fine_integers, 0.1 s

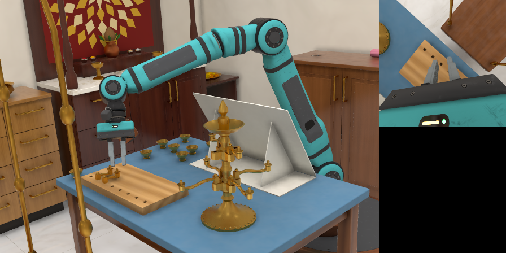R 843 128 136, 10 43 -90, 98 -20 1, 22. Base. Camera 1002 1486 642, -27 -92 -29, -95 30 -7
84326,12849,13579,-21827,-17818,-5142,2245,0,0,0

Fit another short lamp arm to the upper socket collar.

84741,10336,13044,-23985,-15257,-5759,2245,-8,3,-2
